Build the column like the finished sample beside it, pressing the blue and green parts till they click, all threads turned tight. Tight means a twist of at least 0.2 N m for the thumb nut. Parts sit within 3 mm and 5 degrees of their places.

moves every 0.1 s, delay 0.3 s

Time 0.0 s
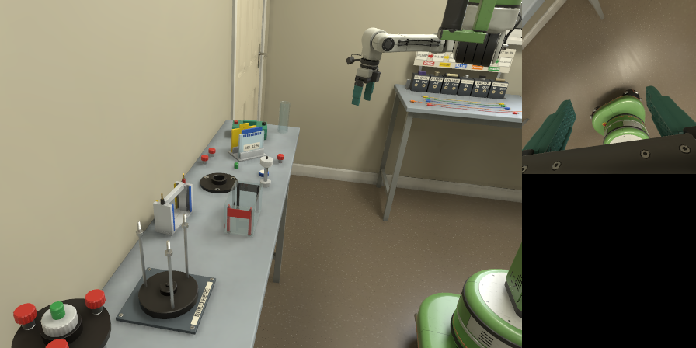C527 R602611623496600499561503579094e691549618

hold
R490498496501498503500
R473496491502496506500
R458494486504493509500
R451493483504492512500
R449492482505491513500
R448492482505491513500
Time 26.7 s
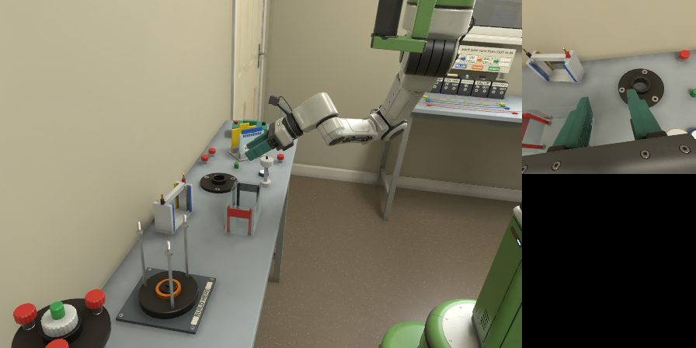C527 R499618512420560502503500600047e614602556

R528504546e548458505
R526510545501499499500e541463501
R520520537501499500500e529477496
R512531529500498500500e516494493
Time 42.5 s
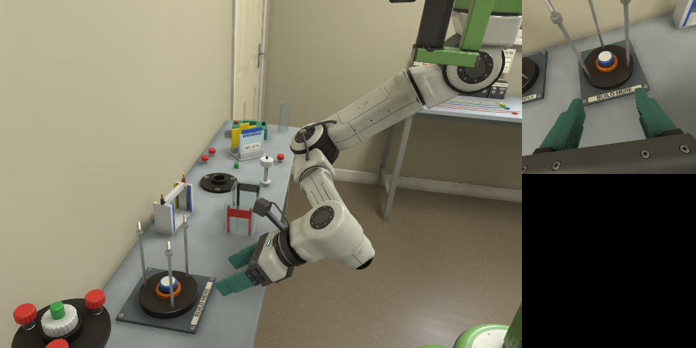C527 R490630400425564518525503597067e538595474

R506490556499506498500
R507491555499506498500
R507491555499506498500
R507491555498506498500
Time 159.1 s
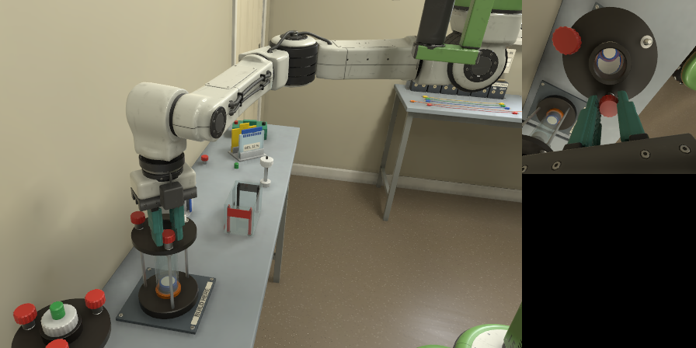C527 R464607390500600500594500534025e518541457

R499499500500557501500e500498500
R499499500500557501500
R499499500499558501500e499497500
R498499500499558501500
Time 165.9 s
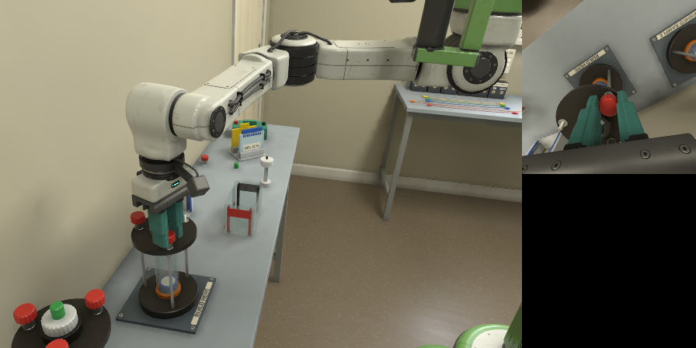C527 R464608390500600500433500426024e518541457

hold
hold
R500499500500514501500
R500499500500525501500
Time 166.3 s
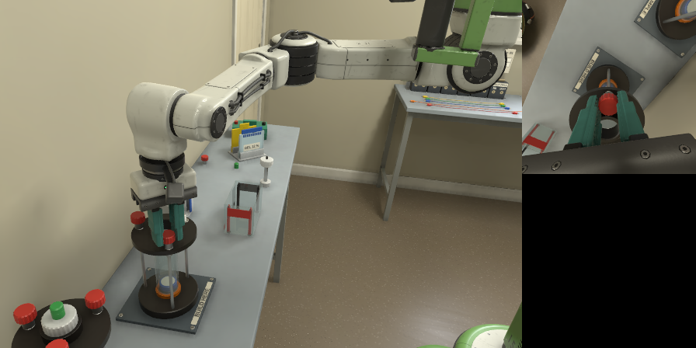C527 R464608390500600500417500444024e518541457

R500499499499520500500
R500499499499509500500
hold
hold
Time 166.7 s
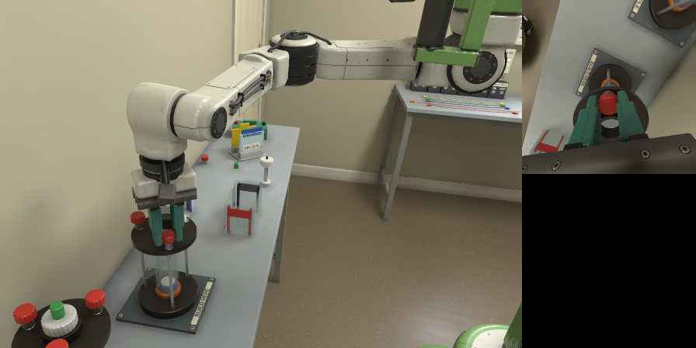C527 R464608390500600501407500463024e518541457

R500499499500501500510
R500499500500501500509
hold
hold
hold
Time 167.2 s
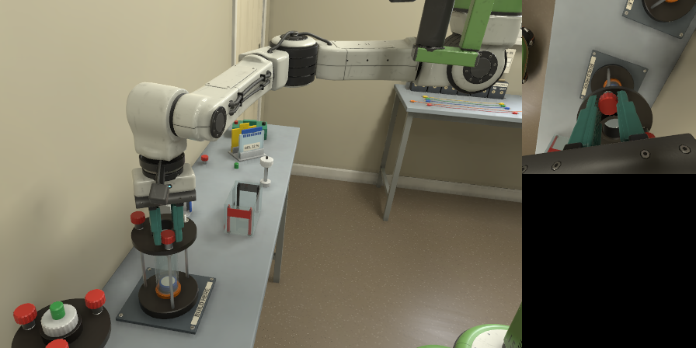C527 R464608390500600500406500466024e518541457

R500500500
hold
hold
hold
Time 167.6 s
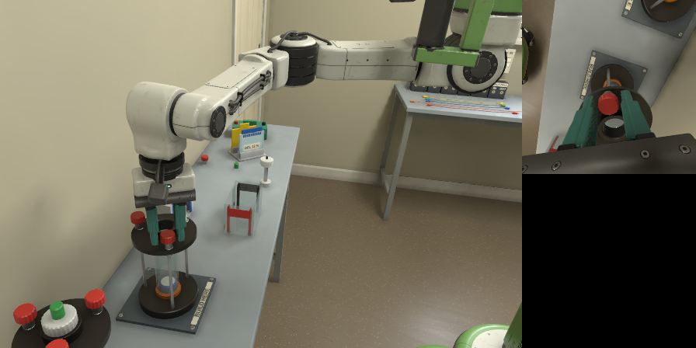C527 R464607390500600500406500467033e518541457

hold
hold
R501499501
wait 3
R500491501500499501504e500491503
R500483505500497500500
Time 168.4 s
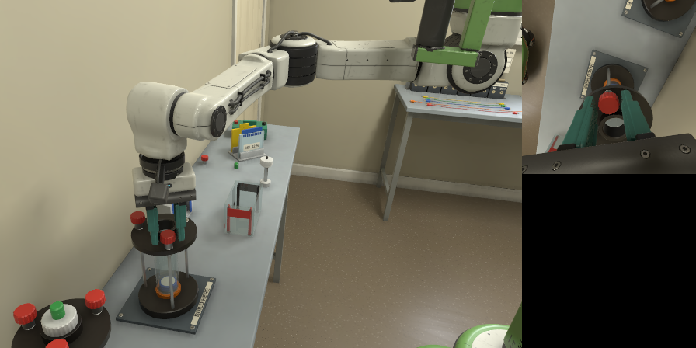C527 R464607390500600500406500467033e518541457

R499485517502490500500
R498494530503483500500
R496498544504475500500
R495499553505470500500e503494535
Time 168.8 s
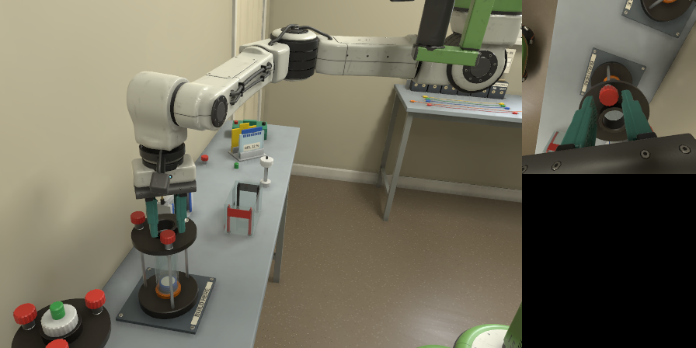C527 R464603393499600501408500461037e517538460

R495500556506467500500e506492538
R495500557506467499500e508494538
R495500557506467499500e509497537
R494499557506467500500e511494537
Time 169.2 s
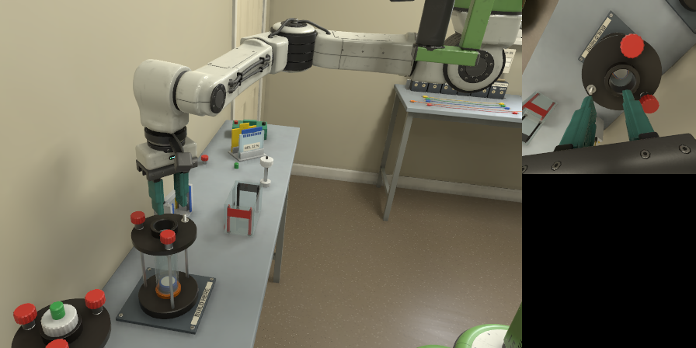C527 R461602414497600507431503427037e518535475

R495500556506466500500e512494536
R494498556506466500500
R494500556506467499500
R494500556506467499500e517497534
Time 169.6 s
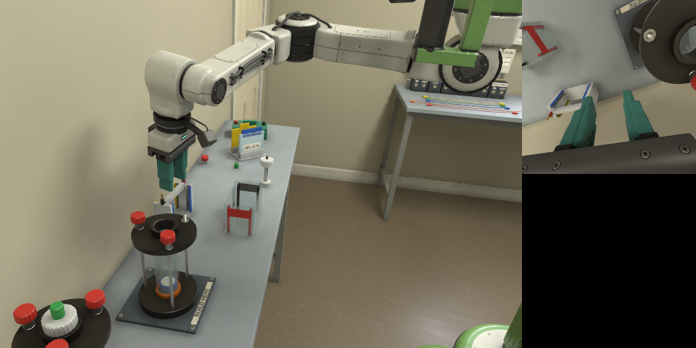C527 R457602437492599513473510404037e522533491

R495501556506466499500e518496533
R497503556507466499500e519494531
R500507556508467498500
R502509555509467497500
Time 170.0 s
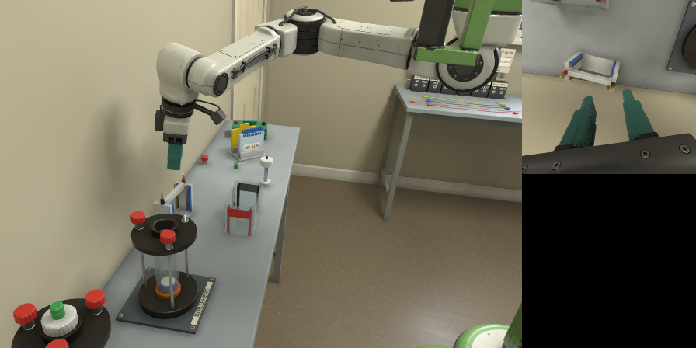C527 R454602458486598515515517403037e527533502

R505514554510467496500e518501524
R508518553511468495500e518501522
R509519552511468494500e519501521
R510521551511468494500e517504519
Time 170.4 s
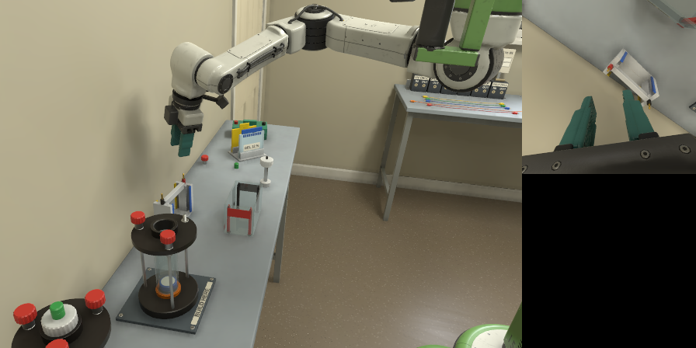C527 R453607484480596520563528428037e536532518

R510521551512469494500e518502518
R510522551512469494500e518503517
R510521551512469494500e519505517
R510521551512469495500e519503516
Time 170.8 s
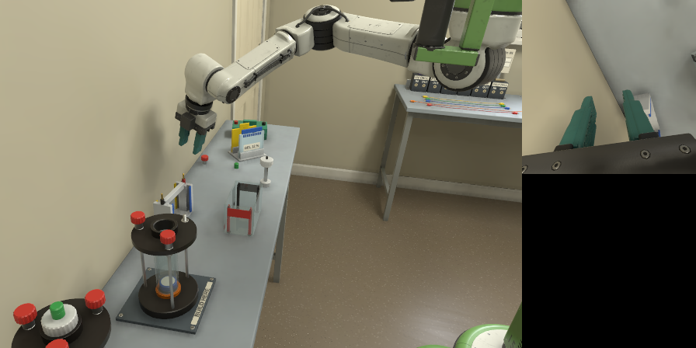C527 R456616506477594526590530469037e543533526

R510521551512469495500
R510520551512469494500
R510520550512469494500e519512515
R509521549512469494500
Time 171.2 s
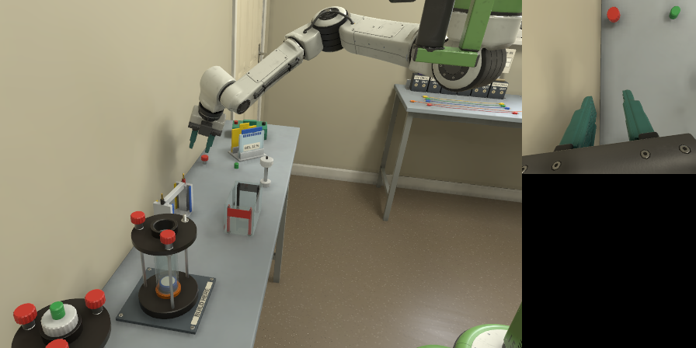C527 R460625528471591531596524517037e551534533

R507522548511470495500e522526513
R505524543511472495500e519534510
R500525533509478496500e511534503
R495523521507485497500e499526496
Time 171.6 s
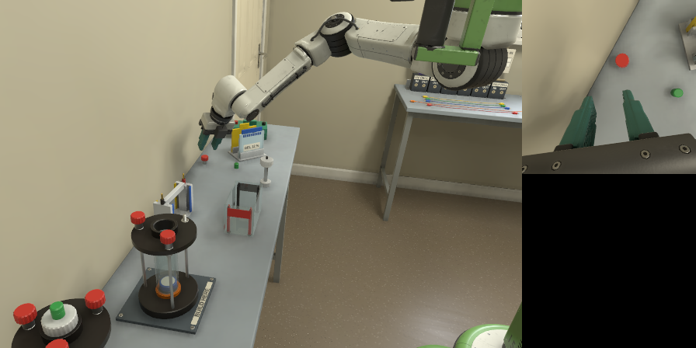C527 R462634549465588532579511560037e558541539

R495515510504493499500
hold
R500499500500499500500
R500500499
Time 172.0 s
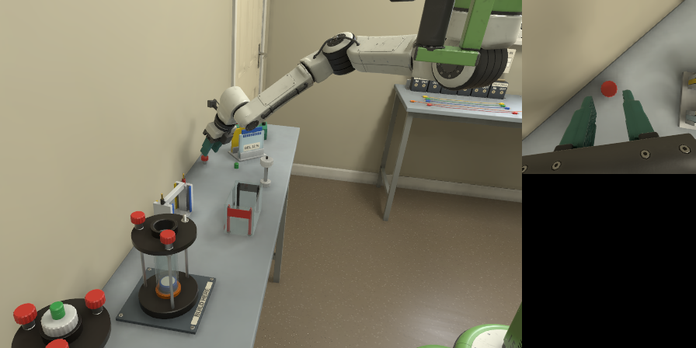C527 R461643559461586532564501577037e560552539

hold
hold
hold
hold
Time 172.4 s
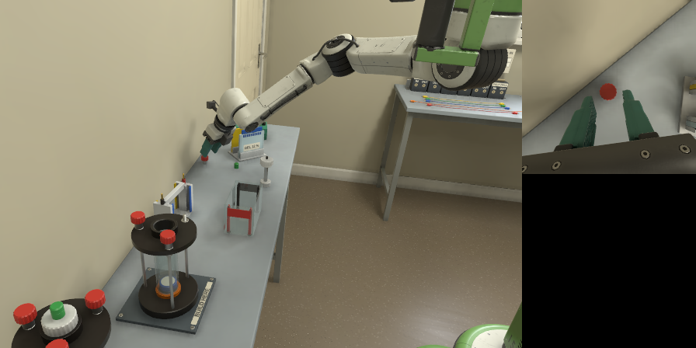C527 R461643559461586531563500578037e560552539

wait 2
R496510503
R492520506e490521489
R491523507e491528487
R493516506e493522490
R497509504
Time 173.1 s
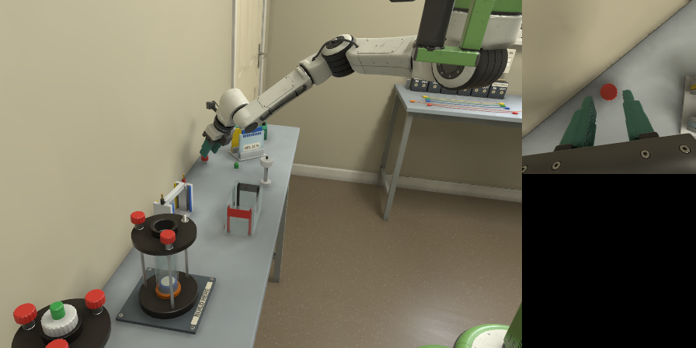C527 R460646560461586531563501578037e558556536

hold
hold
R500499500500501500483
hold
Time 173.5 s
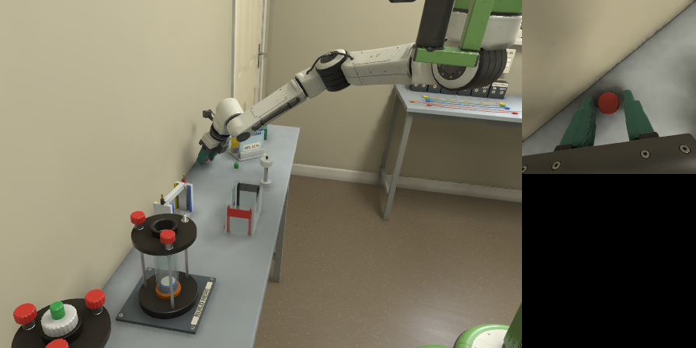C527 R457652562461586531563501578037e556562533

hold
hold
hold
hold
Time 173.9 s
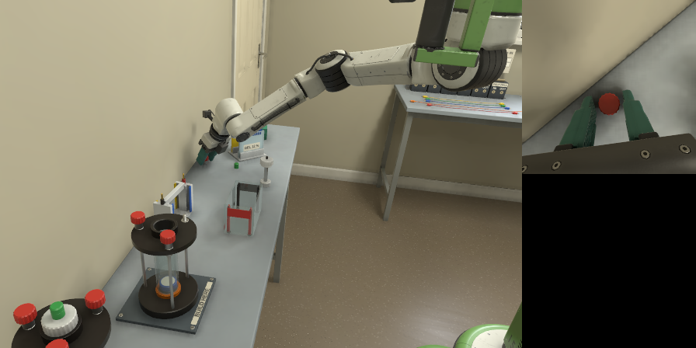C527 R457652562461586532564501577033e556562533

hold
R501500500500500500494
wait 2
R500500500
hold
